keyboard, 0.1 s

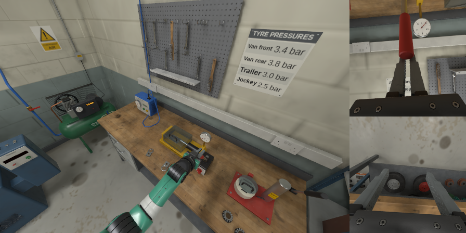R 82 867 24, 0 100 0, -78 0 63, 80. L 150 583 396, 58 41 70, -77 1 63, 7. Base. Camera 1849, 0 64 77, 100 0 0

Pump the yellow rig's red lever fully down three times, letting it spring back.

R> s1 L> a12 f16 s15 k1 j1
